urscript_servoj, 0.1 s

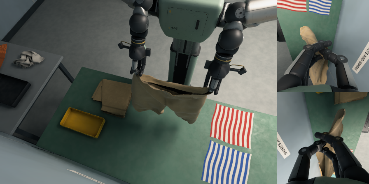R joints 147 34 -112 124 -73 22 -3, 483 -145 572, 38 0 -93, -93 -1 -38, 0, tips 0 0 142, 23 -12 140, 0 14 151, -23 -12 139. L joints 152 41 -118 127 -73 23 -8, 477 194 571, 37 1 -93, 93 1 37, 0, tips 0 -1 140, 23 14 139, 0 -14 150, -23 -2 142. Torso joints 914. Base. Camera 911 98 1280, -41 -25 -88, -35 93 -10
servoj([2.5658, 0.6019, -1.9539, 2.1702, -1.2747, 0.3907, -0.0524]) # right
rq_move(255) # right
set_thumb([0.000, 0.000, 0.142]) # right
set_index([0.023, -0.012, 0.140]) # right
set_middle([0.000, 0.014, 0.151]) # right
set_ring([-0.023, -0.012, 0.139]) # right
servoj([2.6476, 0.7159, -2.0558, 2.2141, -1.2723, 0.4083, -0.1322]) # left
rq_move(255) # left
set_thumb([0.000, -0.001, 0.140]) # left
set_index([0.023, 0.014, 0.139]) # left
set_middle([0.000, -0.014, 0.150]) # left
set_ring([-0.023, -0.002, 0.142]) # left
set_torso([0.914])
set_base([0.000, 0.000, 0.0000])

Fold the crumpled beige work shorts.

servoj([2.5673, 0.6027, -1.9534, 2.1715, -1.2760, 0.3913, -0.0521]) # right
set_thumb([0.000, 0.020, 0.128]) # right
set_index([0.023, -0.013, 0.139]) # right
set_middle([0.000, -0.015, 0.138]) # right
servoj([2.6484, 0.7171, -2.0549, 2.2153, -1.2727, 0.4086, -0.1310]) # left
set_thumb([0.000, -0.016, 0.130]) # left
set_index([0.023, 0.013, 0.139]) # left
set_middle([0.000, 0.012, 0.138]) # left
set_ring([-0.023, 0.000, 0.141]) # left
set_base([0.000, 0.000, 0.0002])
